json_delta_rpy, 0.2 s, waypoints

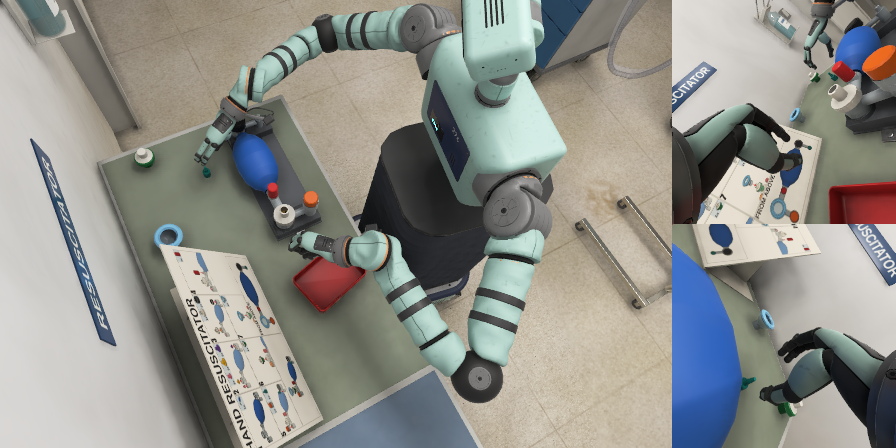R 602 -191 93, 43 4 -90, 67 65 35, 49, tips 13 8 105, 20 70 105, 6 69 105. L 464 127 137, 40 -11 -91, -74 55 -39, 13, tips 13 -22 105, 13 -57 105, 6 -37 62. Base. Camera 576 465 1156, -19 -34 -92, -95 30 8

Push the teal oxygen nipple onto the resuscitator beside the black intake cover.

{"right": {"position": {"x": 7.3, "y": 1.0, "z": -11.2}, "rotation": {"roll": -0.8, "pitch": 7.0, "yaw": 0.0}, "grip": 0.42, "thumb": {"thumb_x": 0.0, "thumb_y": 11.0, "thumb_z": 0.0}, "index": {"index_x": 0.0, "index_y": -10.0, "index_z": 0.0}, "middle": {"middle_x": 0.0, "middle_y": -5.0, "middle_z": 0.0}}, "left": {"position": {"x": 0.0, "y": 0.1, "z": -0.1}, "thumb": {"thumb_x": -0.1, "thumb_y": 0.3, "thumb_z": 0.0}, "index": {"index_x": -0.3, "index_y": -0.3, "index_z": -0.1}, "middle": {"middle_x": 0.0, "middle_y": 0.3, "middle_z": -0.7}}}
